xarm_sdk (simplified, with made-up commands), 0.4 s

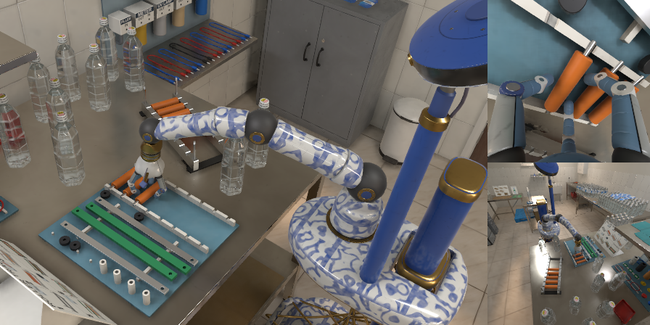R 664 237 34, 9 0 -100, 100 -1 9, 54, tips 0 -35 146, 30 18 147, -30 17 147. Base. Camera -161 1090 1200, 37 -65 -66, -82 -56 9
arm.set_servo_cartesian([663.7, 237.3, 34.0, 174.6, -0.2, 89.4])
arm.set_gripper_position(324)
arm.move_thumb(0.0, -35.1, 146.4)
arm.move_index(30.4, 17.8, 146.5)
arm.move_middle(-30.4, 17.4, 146.8)
base.move(0.0, 0.0, 0.0)

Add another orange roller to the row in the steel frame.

arm.set_servo_cartesian([663.8, 237.4, 31.7, 174.5, -0.3, 89.4])
arm.set_gripper_position(277)
arm.move_thumb(0.0, -30.1, 146.4)
arm.move_index(25.9, 14.8, 146.5)
arm.move_middle(-24.9, 14.4, 146.8)
base.move(0.3, 0.0, 0.0)
